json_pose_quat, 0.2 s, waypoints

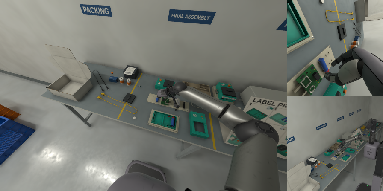R 565 21 90, 41 -12 -90, 0 99 -13, 11, tips 13 23 104, 13 56 105, 6 36 61, -8 34 55. Base. Camera 124 22 621, 61 19 -77, 30 -95 0
{"arm": {"position": [0.565, 0.021, 0.090], "rotation": [0.209, -0.016, 0.976, -0.064], "gripper": 0.011, "thumb": [0.013, 0.023, 0.104], "index": [0.013, 0.056, 0.105], "middle": [0.006, 0.036, 0.061], "ring": [-0.008, 0.034, 0.055]}, "base": [0.000, 0.000, 0.000]}

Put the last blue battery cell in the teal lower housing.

{"arm": {"position": [0.605, 0.053, 0.074], "rotation": [0.213, 0.002, 0.977, -0.005], "thumb": [0.012, 0.023, 0.104], "middle": [0.006, 0.036, 0.062]}}
